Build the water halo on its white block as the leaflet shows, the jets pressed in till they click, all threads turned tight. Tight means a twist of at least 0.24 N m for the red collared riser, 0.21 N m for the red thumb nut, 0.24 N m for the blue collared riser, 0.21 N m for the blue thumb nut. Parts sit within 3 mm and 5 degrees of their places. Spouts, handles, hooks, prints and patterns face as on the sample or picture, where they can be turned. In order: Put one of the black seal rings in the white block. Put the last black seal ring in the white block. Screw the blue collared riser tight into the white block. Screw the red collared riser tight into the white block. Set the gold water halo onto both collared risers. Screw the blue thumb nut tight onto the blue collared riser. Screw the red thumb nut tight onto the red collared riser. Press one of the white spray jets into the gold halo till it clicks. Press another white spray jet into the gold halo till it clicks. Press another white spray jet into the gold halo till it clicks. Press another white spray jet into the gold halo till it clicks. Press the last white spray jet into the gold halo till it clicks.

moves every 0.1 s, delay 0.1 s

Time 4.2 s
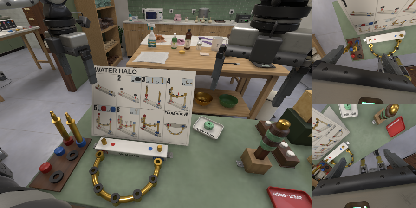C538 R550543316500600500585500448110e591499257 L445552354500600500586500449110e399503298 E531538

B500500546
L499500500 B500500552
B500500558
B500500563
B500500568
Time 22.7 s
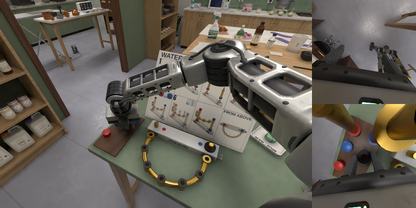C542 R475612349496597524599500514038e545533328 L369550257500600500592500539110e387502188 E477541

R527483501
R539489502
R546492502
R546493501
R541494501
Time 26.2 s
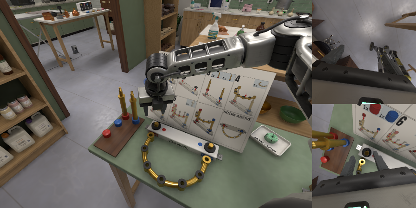C542 R501592351495598521598500520051e573522326 L369551258500600500592500539110e386502188 E477541

R473460512492487497500
R471466513492486497500
R472472513492485497500
R474475514492486497500
R477482512494488497500
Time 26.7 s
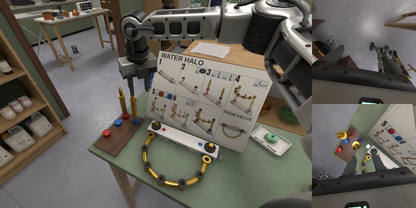C542 R487573358497600505590500544044e555516327 L369551257500600500592500539110e386502188 E477541

R483493508496491497500
R490504505498495498500
R496511503499498499500
R499510501500499500500
R500505500
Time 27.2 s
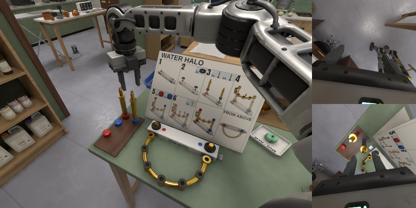C542 R481575360500600500585500553044e546518327 L369551257500600500592500539110e386502188 E477541

hold
hold
R500505500
R500511500
R500521500
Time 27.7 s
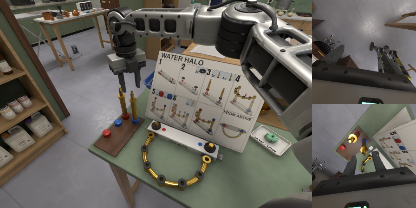C542 R482577360500600500585500553044e546519328 L369551258500600500592500539110e386502188 E477541

R500528501
R501530500
R500526500
R500519500
R500513500
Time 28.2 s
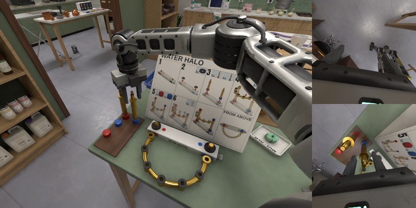C542 R482591360500600500585500553044e546526328 L369551257500600500592500539110e386502188 E477541

R500507500
hold
hold
hold
R500499500500500500460
R500499500500500500460
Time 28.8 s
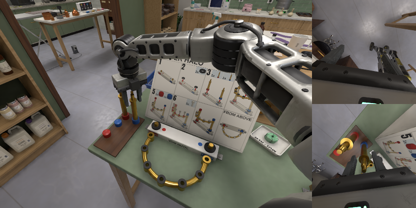C542 R482593360500600500585500553042e546527328 L369551258500600500592500539110e386502188 E477541

R500500500500500500473
hold
R500497500
R500491500
R501479500
R502467499
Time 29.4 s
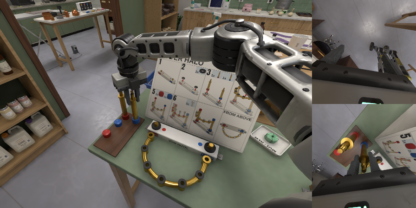C542 R482590360500600500585500553027e546525328 L369551257500600500592500539110e386502188 E477541

R508463495
R518467491500499500500e523478498
R529477486500497500500e534483498
R539487480499496500500
R546495477499496500500
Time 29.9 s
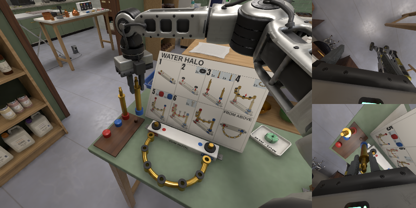C542 R489575357500600501584500554027e555517328 L369551258500600500592500539110e386502188 E477541

R548497476500496500500
R548498475500496500500
R548499475499496499500
R548499476499496499500
R548499476500496500500
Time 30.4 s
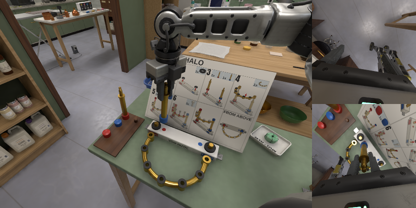C542 R517573342500600500579500561027e588517319 L369551257500600500592500539110e386502188 E477541

R548499476500496500500e547506471
R548499476499496499500
R547499476499496499500
R546499477500496500500
R539502480500497500500
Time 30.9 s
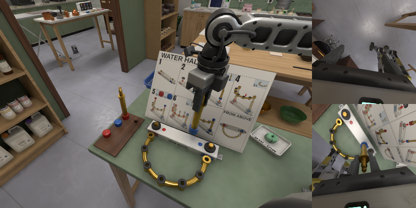C542 R539573330500600500575500566027e607522305 L369551257500600500592500539110e386502188 E477541

R529508485499498499500
R518513491499498499500
R508514496
R502511499
hold
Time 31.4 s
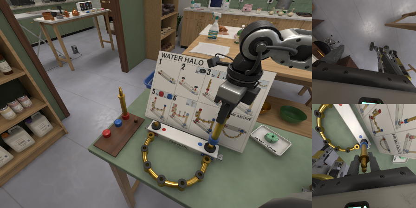C542 R553577323500600500572500569027e618528292 L369551258500600500592500539110e386502188 E477541

hold
hold
R500501501500496500500
R500503501500491500500
R500505500500487500500
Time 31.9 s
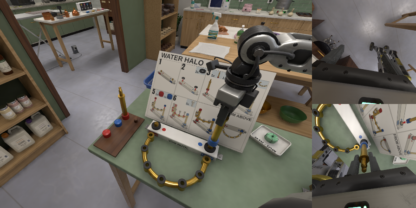C542 R553579323500600500569500572027e618528292 L369551257500600500592500539110e386502188 E477541

R500506500501486500500
R500508500500491500500
R500509500500496500500
R500508500
R500507500
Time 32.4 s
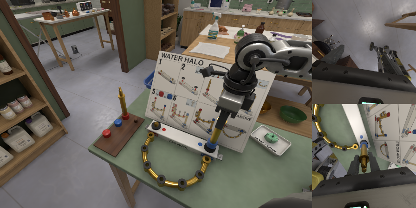C542 R553583323500600500556500583027e618529292 L369551257500600500592500539110e386502188 E477541

R500504501
R500501501
hold
hold
R500501501500524500500
R500501501500547500500
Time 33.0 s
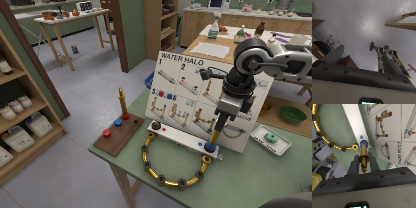C542 R553584323500600500559500580027e618529292 L369551258500600500592500539110e386502188 E477541

R500501501500556500500
R500501501500557500500
R500501501500558500500
R500501501500558500500
R500501501500557500500
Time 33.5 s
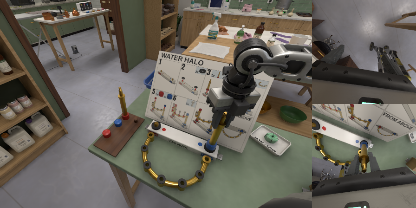C542 R553584323500600500600500491027e618530292 L369551258500600500592500539110e386502188 E477541

R500501501500557500500
R500501501500557500500
R500501501501558500500
R500501501501558500500
R500501501500557500500
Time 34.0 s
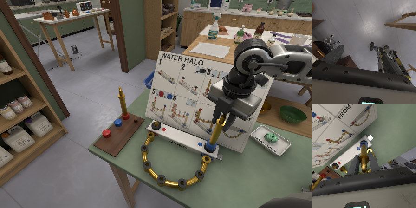C542 R553585323500600500542500409027e618530292 L369551258500600500592500539110e386502188 E477541

R500501501500557501500
R500501501501558500500e500498499
R500501501501558500500
R500501501500557500500
R500501501500557500500
